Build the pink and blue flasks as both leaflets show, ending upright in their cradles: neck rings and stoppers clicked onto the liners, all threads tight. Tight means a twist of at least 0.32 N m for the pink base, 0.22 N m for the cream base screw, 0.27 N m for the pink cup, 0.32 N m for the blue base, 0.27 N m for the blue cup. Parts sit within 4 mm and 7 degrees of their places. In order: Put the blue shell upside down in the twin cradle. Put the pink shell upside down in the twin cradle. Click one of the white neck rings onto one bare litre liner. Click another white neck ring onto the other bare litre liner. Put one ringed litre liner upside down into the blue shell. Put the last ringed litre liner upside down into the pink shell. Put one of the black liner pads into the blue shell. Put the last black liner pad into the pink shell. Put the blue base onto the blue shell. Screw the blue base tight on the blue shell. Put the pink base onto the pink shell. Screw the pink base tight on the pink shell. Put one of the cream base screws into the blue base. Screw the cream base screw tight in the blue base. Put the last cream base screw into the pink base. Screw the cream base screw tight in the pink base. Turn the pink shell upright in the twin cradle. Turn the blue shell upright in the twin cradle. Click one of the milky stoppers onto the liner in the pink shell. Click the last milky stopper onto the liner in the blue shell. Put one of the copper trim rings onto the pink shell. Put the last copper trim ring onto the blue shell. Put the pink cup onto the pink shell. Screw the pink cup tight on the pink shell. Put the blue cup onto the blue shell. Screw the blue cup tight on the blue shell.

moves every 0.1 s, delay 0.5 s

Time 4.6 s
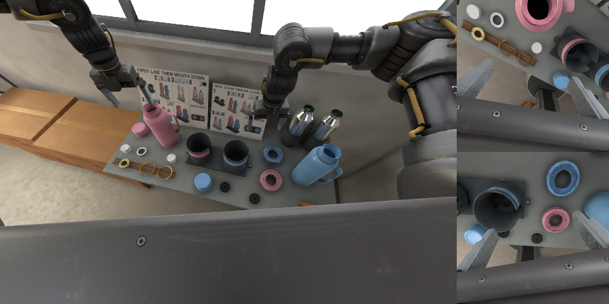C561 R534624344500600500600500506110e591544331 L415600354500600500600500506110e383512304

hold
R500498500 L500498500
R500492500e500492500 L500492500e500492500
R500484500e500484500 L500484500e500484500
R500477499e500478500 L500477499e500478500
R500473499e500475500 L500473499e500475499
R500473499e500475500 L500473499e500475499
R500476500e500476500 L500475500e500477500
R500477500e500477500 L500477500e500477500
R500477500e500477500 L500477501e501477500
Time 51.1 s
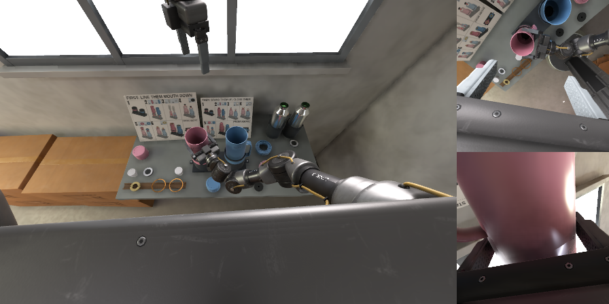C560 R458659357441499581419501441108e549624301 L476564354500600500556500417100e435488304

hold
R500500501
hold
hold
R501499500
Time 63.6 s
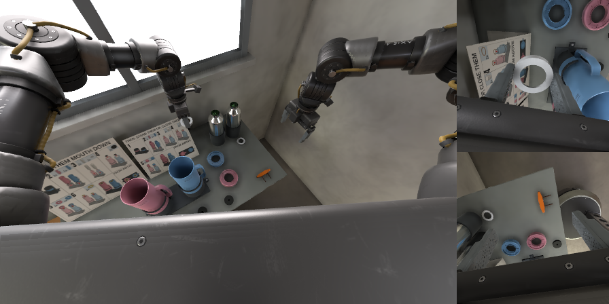C561 R566633348500600500546500411110e611537321 L451638365500600500535500406053e408544321

L498499498 B506499484
R498499499
hold
hold
L499500500
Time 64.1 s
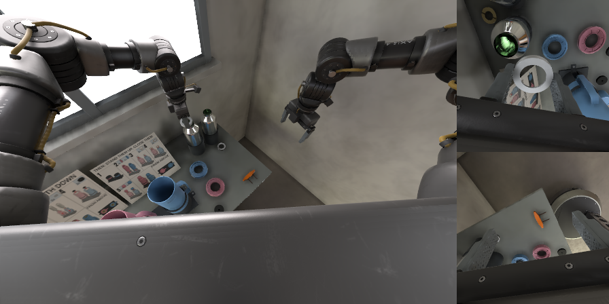C561 R566633348500600500546500411110e612537320 L451638364500600500535500406053e409544323

hold
hold
hold
hold
hold
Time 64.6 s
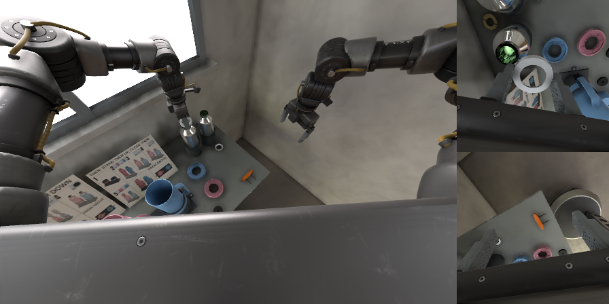C560 R566633349500600500546500411110e613537321 L450638365500600500535500406053e411544326

L500503506500498500500
L501507515500496500500
L503513526500492500500
L503517533501490500500
L503515529501491500500
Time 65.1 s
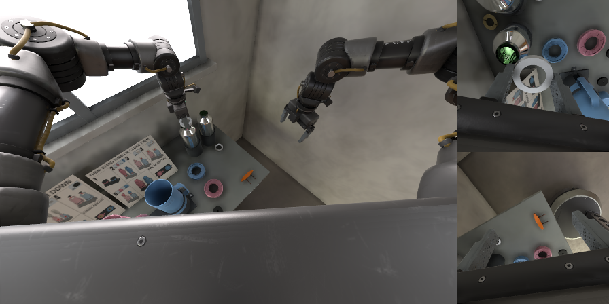C561 R566633349500600500546500411110e613537321 L450638365500600500535500406053e410544325

L502510520501494500500
L500505510501497500500
hold
hold
hold
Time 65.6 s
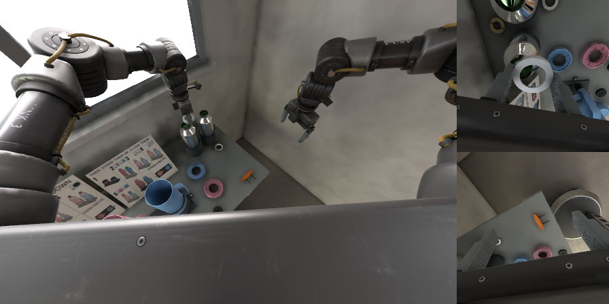C561 R566633348500600500546500411110e613537321 L451643375501600500546499411053e419549327

L493505497
L485511493499499500500
L481516491
L483516491
L488516494
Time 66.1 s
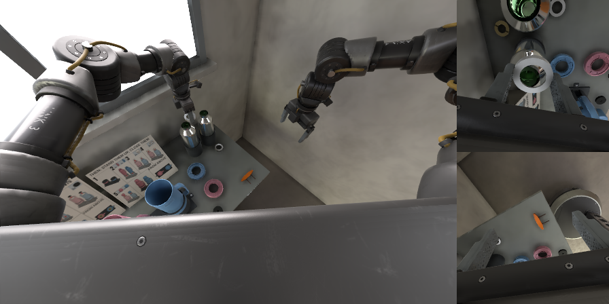C560 R566633349500600500546500411110e613537321 L451645379501600501549500413053e425553328

L495514497
L499514499
L501512500500500500510
L500507500
hold
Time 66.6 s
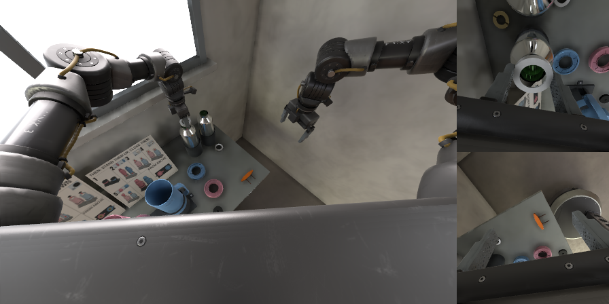C561 R566633349500600500546500411110e613537321 L444652376501600500550499413053e418556327

hold
hold
hold
hold
L501496500
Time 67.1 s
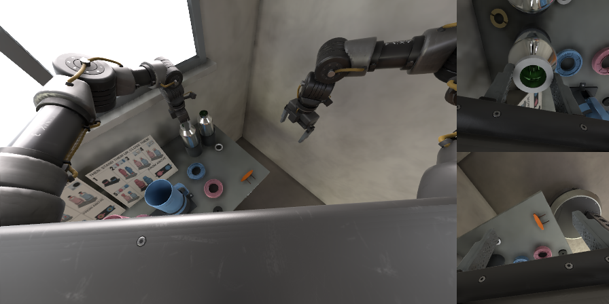C561 R566633348500600500546500411110e613537321 L443657375501600500550499413061e418560327

L500492500
L500489500500500501500
L500490500
L501493500
hold
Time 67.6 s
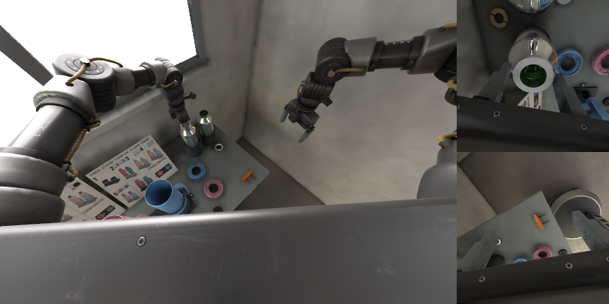C561 R566633348500600500546500411110e613537321 L443657375501600500550499413063e418560327

hold
L500500500500500500472
hold
L500500500
hold
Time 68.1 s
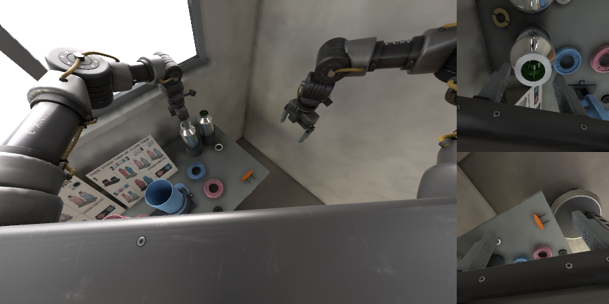C561 R566633349500600500546500411110e613537321 L444653376500600500550500413063e418557327

L500501500
L500504500
L500508499
L500510499
L500510500
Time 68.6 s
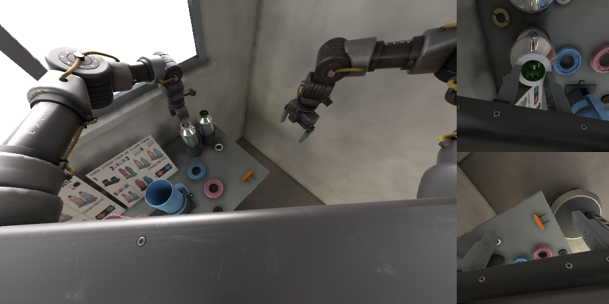C561 R566633349500600500546500411110e613537321 L444653376500600500550500413035e418557327

L499514500
L499517500
L499517500
hold
hold
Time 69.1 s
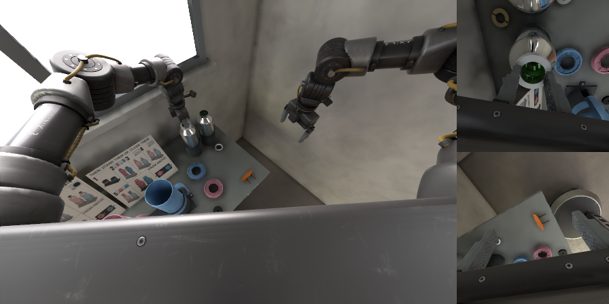C560 R566633349500600500546500411110e613538321 L444655376500600500550500413035e418559327

R499503503499507500470 L499506500e499498499
R499506502499516500500 L499495499
R499509500500527500500 L499478497
R500511497500537500500 L500464491
R502513493500545500500 L498470471
R502515492500550500500 L497486451
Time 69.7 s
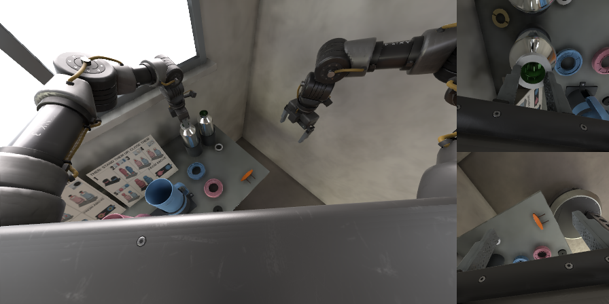C560 R565633349500600500546500411110e612538322 L443655377500600500550500413035e418560328

R501516494500551500500 L495497443e456492487
R499517496500552500500 L495500446
R500517496500552500500e503513499 L496501457
R502517495500552500500 L498501470
R502516495500552500500 L500500484
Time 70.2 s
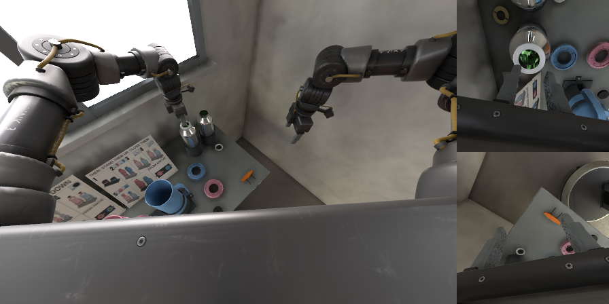C561 R566638347499600499495499400080e614543320 L443645370500600500550500413035e410551325

R501516495500552500500
R501516495500552500500
R501517495500553500500e503515497
R501517495500553500500e501514498
R501517495500553500500
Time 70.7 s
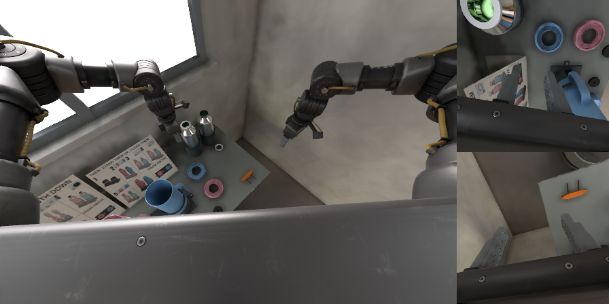C561 R567647344499600500418499443080e616551320 L441644347500600500550500413035e394549320

R501516494500551500500 L500500499
R501516494500552500500
R501516494500552500500
R501516495500552500500e500515497
R501516495500552500500e500514497
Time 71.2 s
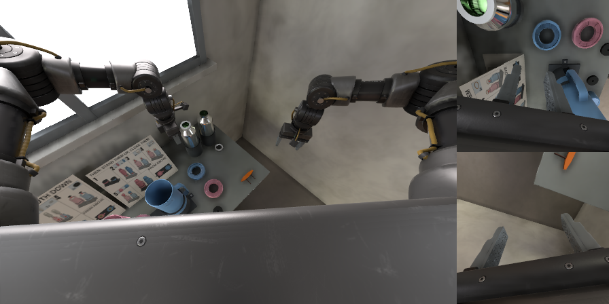C561 R567655342499600500406499533080e617559319 L441645346500600500550500413035e394549319

R501516495500552500500e500513497
R501516495500551500500
R501516495500552500500
R501517494500553500500
R501516495500552500500
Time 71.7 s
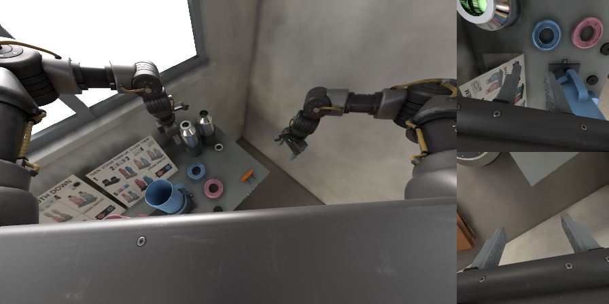C561 R567663339500600501470499595080e617568317 L441644346500600500550500413035e393549320

R501515495500548500500
R501513496500542500500
R500510496500532500500e500508497
R500507498500522500500e500504498
R500504499500512500500e500502499
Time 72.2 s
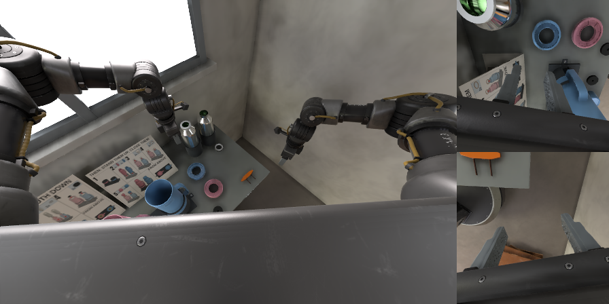C561 R568672337501600501559499581080e617576315 L441644346500600500550500413035e393549320

hold
hold
R500499500
B500500501
B502500508
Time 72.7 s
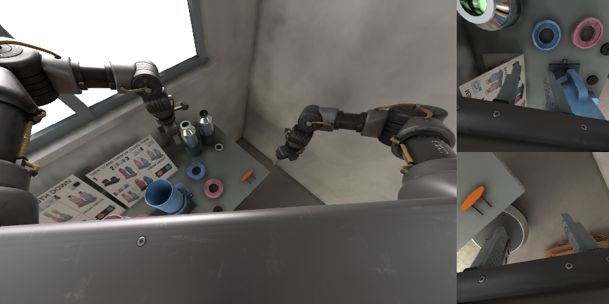C561 R568678335501600500596499527080e617582313 L441644346500600500550500413035e393549320

B504500521
L499500500 B506500538
R497500501 B508500553
L496501500 B511501564
R497499501 B513501574
B513501580
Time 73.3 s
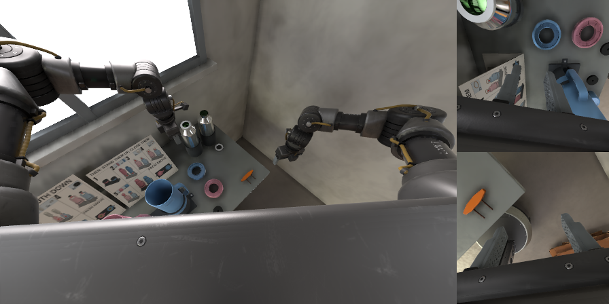C560 R568678335501600500597499523080e617582313 L441644346500600500550500413035e393549320

B513501583
B513501581
B513501576
B511501567
B509501556
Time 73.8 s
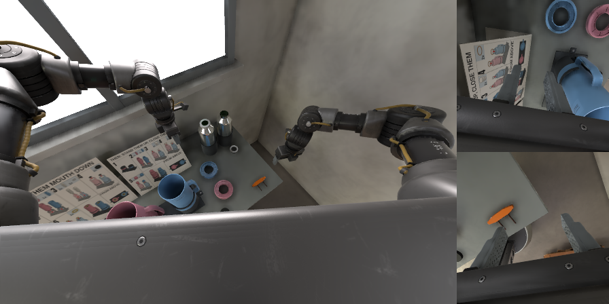C561 R568678335501600500597499523080e617582313 L441644345500600500550500413035e393549319

R501500499 B507500541
R502500498 B505500525
L502499500
R503500498 L503499500
R502500499
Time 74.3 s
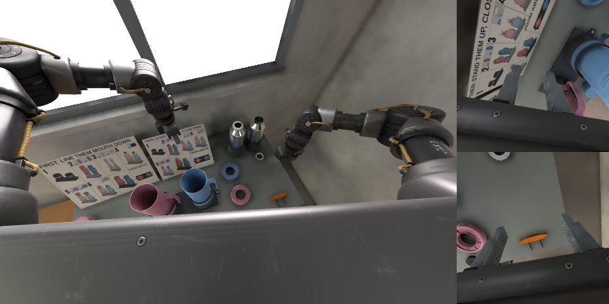C561 R568678335501600500597499523080e617582312 L441645345500600500550500413035e393549319

hold
hold
hold
hold
hold
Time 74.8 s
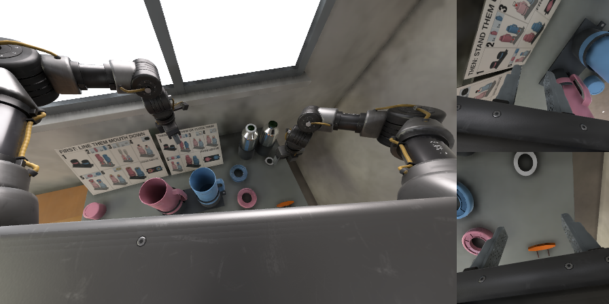C561 R568678335501600500597499523080e617582312 L441644346500600500550500413035e394549319

R499507504502501501500
R497516509505501501500
R495529516508502502500
R493539523511504503500
R493545527513506503500
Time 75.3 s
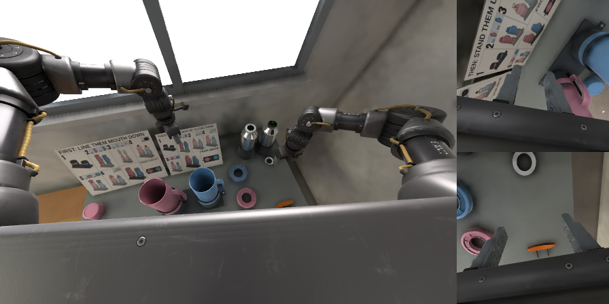C561 R568678335501600500597499523080e617582312 L441644346500600500550500413035e394549319

R493547527514506502500e487529492
R494547526514507502500e483529493
R493543525513507502500
R495532520510506501500
R496522513508504501500
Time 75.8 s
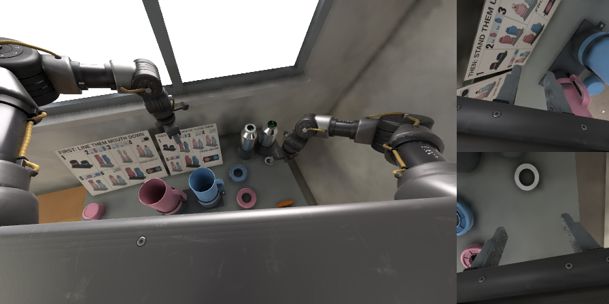C561 R566689341498600510598500520080e616589310 L441644346500600500550500413035e394549320

R498511507
hold
hold
hold
R502505501
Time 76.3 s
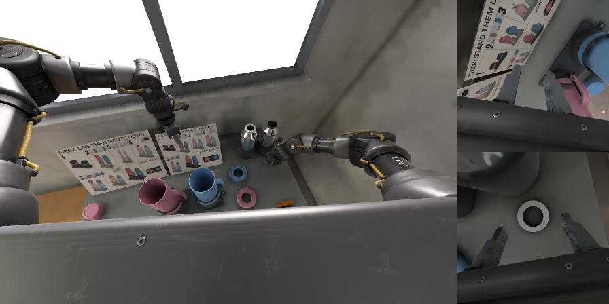C561 R563711354498595530600500508080e606604307 L441644346500600500550500413035e393549320

R503510503
R502513502
R500513501
R500509499
R500503500
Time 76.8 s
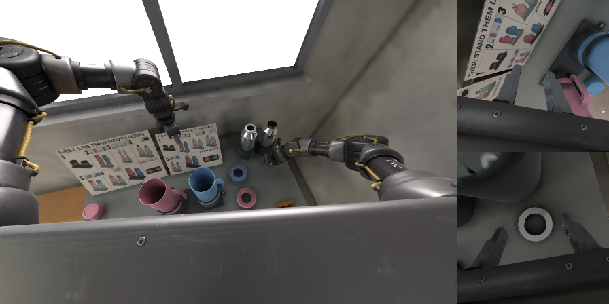C561 R562714355498594534600500507080e605606306 L441644346500600500550500413035e393549320

hold
R500500500500500500460
R500500500500500500460
R500500500500500500460
R500499500500500500460
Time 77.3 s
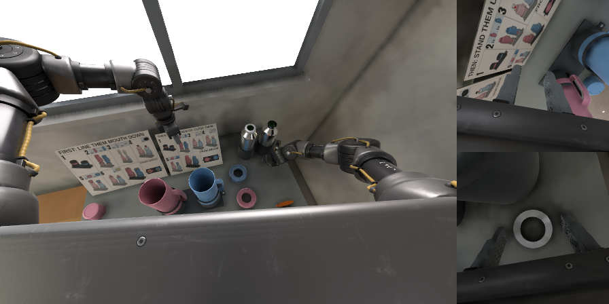C561 R563720356498594534600500507080e602609305 L441644346500600500550500413035e393549320

R500499500500500500490
R500499500500500500490
R500500500500500500490
hold
hold
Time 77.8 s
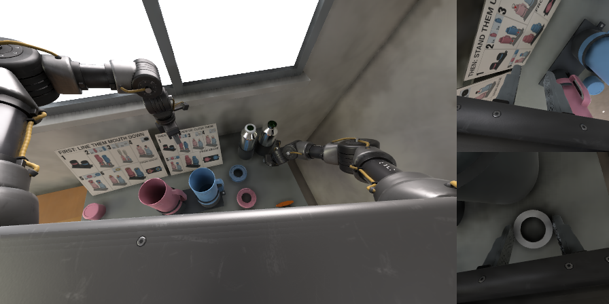C561 R563720356498594534600500507055e601609305 L441644346500600500550500413035e393549320

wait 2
R500493500
R499486499
R497478497498498502500e513484505
R493472493495495503500
R489464491494491505500
R484458489493489506500
R482451493493489507500
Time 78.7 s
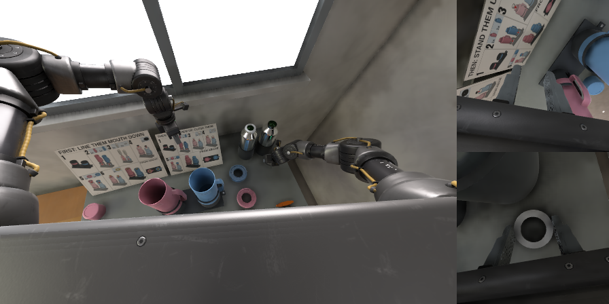C561 R563718356498594534600500507054e602609305 L441644346500600500550500413035e394549320

R481448496494489508500e515469510
R481446499496489508500e513468510
R482447501496489508500
R482446504497490508500
R483446507498490507500
